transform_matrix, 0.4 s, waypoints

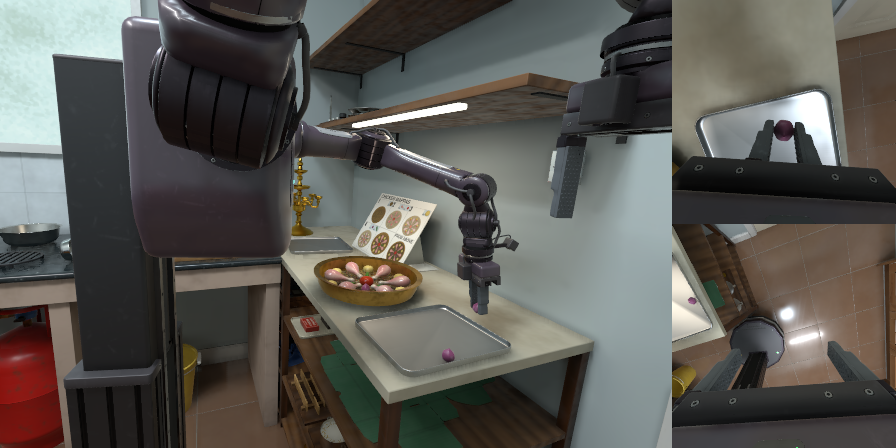R 421 -293 373, 0 0 -100, 0 -100 0, 110. L 603 145 80, 15 -1 -99, -7 -100 0, 25. Base. Camera 120 -542 410, 17 97 -19, 99 -16 5
right matrix: 1.000 0.000 -0.003 0.421 0.000 -1.000 0.002 -0.293 -0.003 -0.002 -1.000 0.373; gripper: 0.110
left matrix: 0.986 -0.072 0.151 0.603 -0.072 -0.997 -0.009 0.145 0.151 -0.001 -0.989 0.080; gripper: 0.025
base: 0.000 0.000 0.000

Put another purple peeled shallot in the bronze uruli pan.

right matrix: 1.000 0.000 -0.002 0.421 0.000 -1.000 0.001 -0.291 -0.002 -0.001 -1.000 0.374
left matrix: 0.976 0.161 0.145 0.519 0.160 -0.987 0.022 0.279 0.146 0.002 -0.989 0.100; gripper: 0.024
